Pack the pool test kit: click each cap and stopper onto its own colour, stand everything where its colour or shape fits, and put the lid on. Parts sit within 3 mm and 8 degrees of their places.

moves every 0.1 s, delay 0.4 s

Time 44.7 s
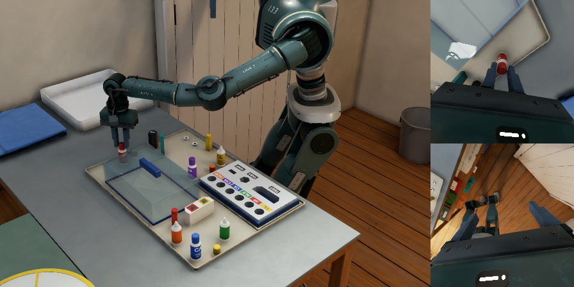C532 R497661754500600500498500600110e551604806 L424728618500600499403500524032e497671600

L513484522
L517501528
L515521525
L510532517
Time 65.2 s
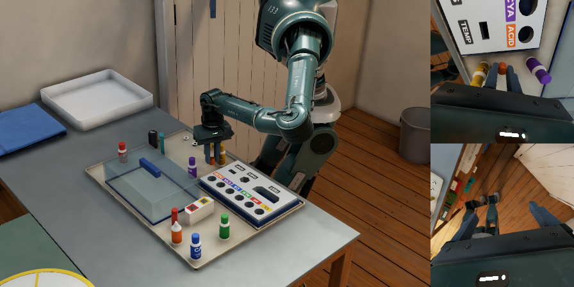C532 R497661754500600500498500600110e551604806 L497732605499600501407499463019e552670553

L487489452500505500500
L487493451500505500500
L487497450500505500500
L487499450499505500500
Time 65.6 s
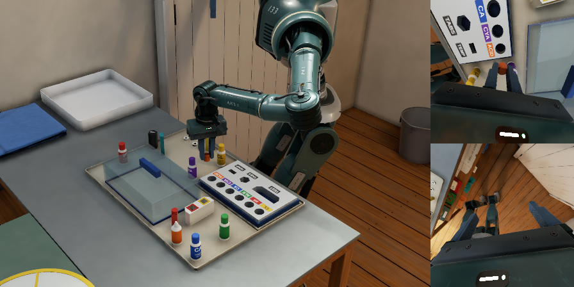C532 R497661754500600500498500600110e551604806 L491720586500600501404500470019e557654548

L487500450499505500500
L487501450499505500500
L487502451500505501500
L487502451499505501500
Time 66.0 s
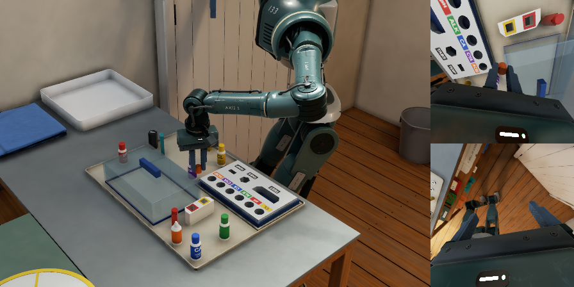C532 R497661754500600500498500600110e551604806 L486718565500600501403500477019e558650548

L486503450499505500500
L486504450499504500500
L488506455499504500500
L491506465499504500500
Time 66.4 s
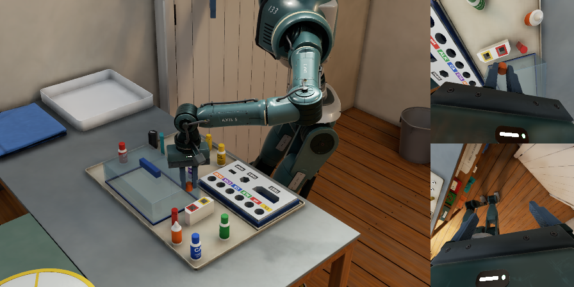C532 R497661754500600500498500600110e551604806 L480719544500600501401500485019e555655549

L494506476499503500500
L496505487
L498504494
L499502498
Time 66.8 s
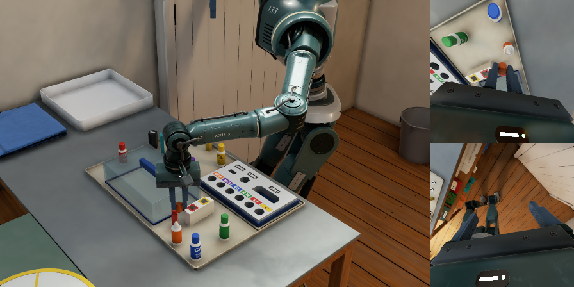C532 R497661754500600500498500600110e551604806 L475721525500600501400500491019e545662552

L500501500500501500500
hold
hold
L499502501500499500500
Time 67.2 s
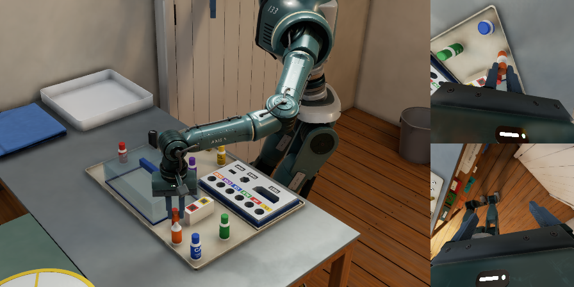C532 R497661754500600500498500600110e551604806 L474723522500600500400500492019e542663553

L499505501
L500510501
L500513500
L500513500
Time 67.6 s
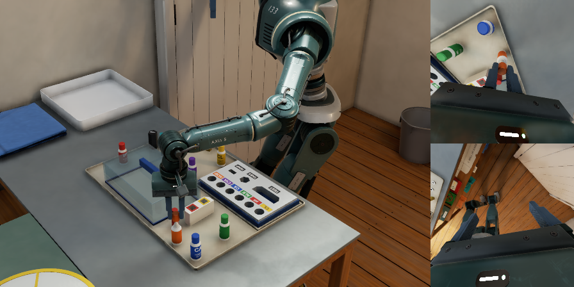C532 R497661754500600500498500600110e551604806 L473723522500600500400500492019e542663554

L500511500
L500510500
L500511500
L500512500
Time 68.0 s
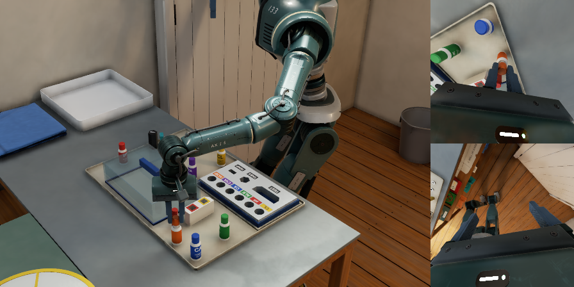C532 R497661754500600500498500600110e551604806 L473728522500600501400500492019e541665554

L500510500500500499500
L500502501
L500494501
L500493500
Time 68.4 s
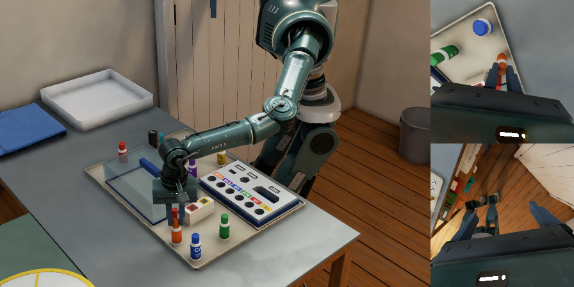C532 R497661755500600500498500600110e551604806 L473729522500600500400500492019e541665555

L500494500
hold
hold
hold
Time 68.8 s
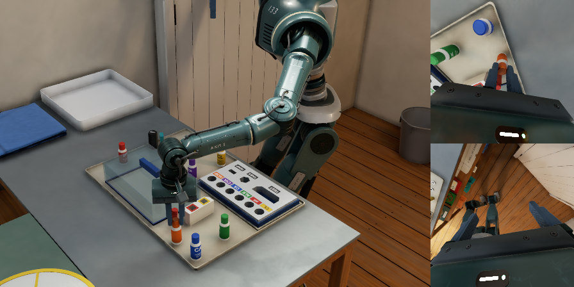C532 R497661754500600500498500600110e551604806 L473727522500600500400500492019e541665554

hold
hold
hold
L502487503
L506474507
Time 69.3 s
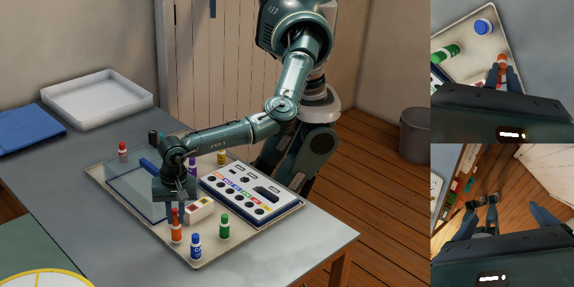C532 R497661754500600500498500600110e551604806 L473727522500600500400500492019e541665554

L515470517e528477487
L524475528
L529483536501500500500
L529491541
L527496544
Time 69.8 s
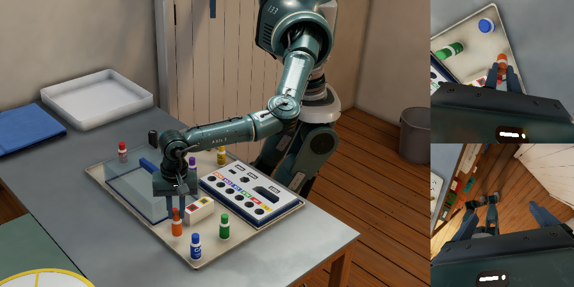C532 R497661754500600500498500600110e551604806 L475720524500600500400500492019e547660551

L526499547
L522501549
L516502549
L511503550
